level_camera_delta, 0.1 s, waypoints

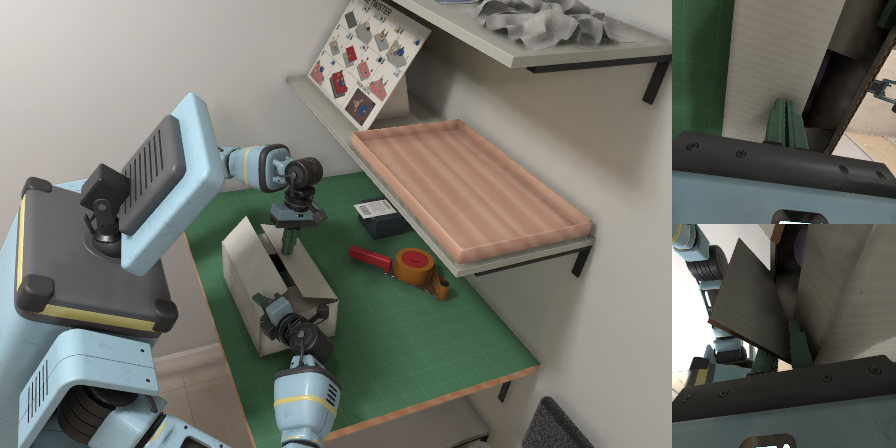R -108 903 950, -59 21 78, 33 94 0, 15. L -59 877 1118, -15 97 -19, -86 -23 -46, 1. Base. Camera 1861, 4 58 82, 100 -7 0

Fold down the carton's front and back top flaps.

R501501499512497478521 L499500499499500500505
